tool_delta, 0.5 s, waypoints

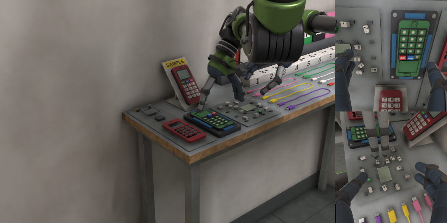R 262 452 1164, -70 69 -15, -36 -18 91, 85, tips 0 -51 146, 12 50 146, -12 50 146. L 144 480 1082, 0 100 -1, -85 0 -53, 126, tips 0 74 146, 12 -74 147, -12 -73 146. Base. Camera 534, -1 42 91, 100 3 0

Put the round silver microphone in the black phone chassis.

R500500500500500500501t500500500i500500501m500500501 L494515497501498500470t500481500i500518500m500520500 B500500500
